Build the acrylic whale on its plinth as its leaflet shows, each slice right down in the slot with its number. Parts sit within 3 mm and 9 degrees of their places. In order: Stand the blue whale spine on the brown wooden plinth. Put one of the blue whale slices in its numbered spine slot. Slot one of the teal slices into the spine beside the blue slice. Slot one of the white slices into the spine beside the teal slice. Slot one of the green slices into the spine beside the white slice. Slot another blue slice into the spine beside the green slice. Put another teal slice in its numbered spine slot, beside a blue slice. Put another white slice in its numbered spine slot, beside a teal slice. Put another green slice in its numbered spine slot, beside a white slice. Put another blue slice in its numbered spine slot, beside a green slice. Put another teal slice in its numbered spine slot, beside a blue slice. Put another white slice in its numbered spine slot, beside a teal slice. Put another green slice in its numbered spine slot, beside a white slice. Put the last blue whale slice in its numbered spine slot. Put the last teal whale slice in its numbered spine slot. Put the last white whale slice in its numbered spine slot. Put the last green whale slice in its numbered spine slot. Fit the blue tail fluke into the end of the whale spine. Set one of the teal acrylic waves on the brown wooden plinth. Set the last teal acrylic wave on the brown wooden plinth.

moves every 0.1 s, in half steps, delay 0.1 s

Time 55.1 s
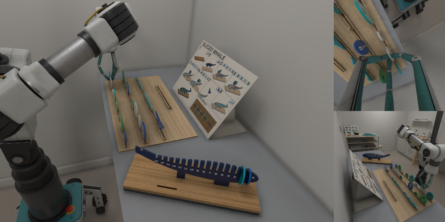C536 R436621491500600500425500566001t500495699i509506699m496502699e465534407

R498480500
R498458500
R498424498
R498394498
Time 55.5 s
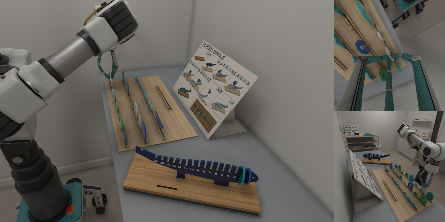C536 R436618491500600500425500566001t500495699i509505699m496502699e464534407

R504368492
R512356482
R524360466
R539376447498502500500
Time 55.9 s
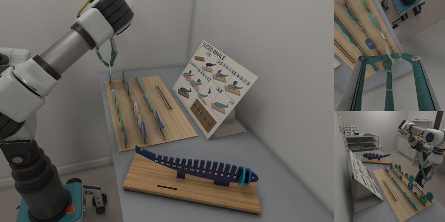C536 R438597489500600500425500566001t500495699i509505699m496502699e462524402

R557406425498504500500
R573434407500506500500
R586462391500508502500
R594482383500510502500
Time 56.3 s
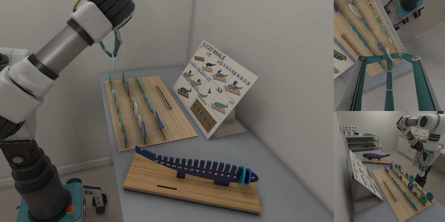C536 R447585477500600501427500568001t500495699i509505699m496502699e467519389

R598492379498512502500
R598498377498512502500
R598498377498514502500
R598498377500514502500
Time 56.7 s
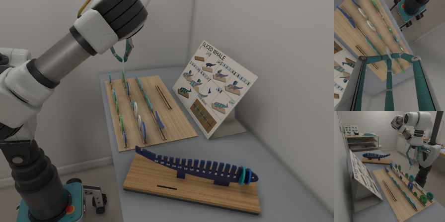C536 R463584459499600501431499573001t500495699i509505699m496502699e475520370

R598498377500514502500
R598498379498514500500e524518376
R598500379498514500500e516518382
R596498379498514500500
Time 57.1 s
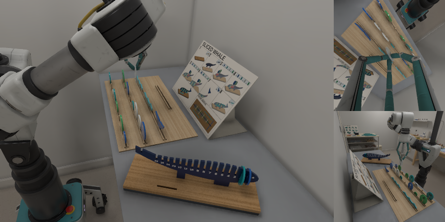C536 R478584440498600501437498578001t500495699i509505699m496502699e480523351

R596498379498514502500
R598498379498514502500
R598498377498514502500
R598498379498514502500
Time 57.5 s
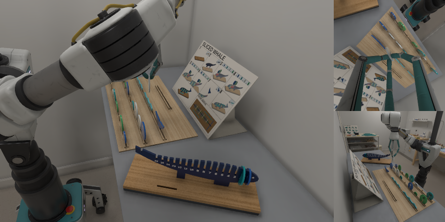C536 R493584422497600501443497582001t500495699i509505699m496502699e481527334

R598498377498514500500
R598498379498514500500
R598498377498514500500e487524424
R598498379500516502500
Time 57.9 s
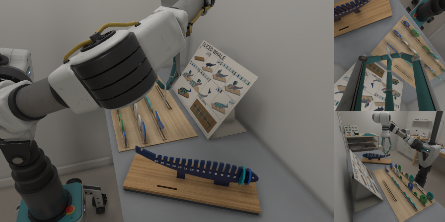C536 R508584403496600501449497586001t500495699i509505699m496502699e480531321

R598498379500516502500
R598498379500514502500
R598498377498514500500
R598498377498514500500
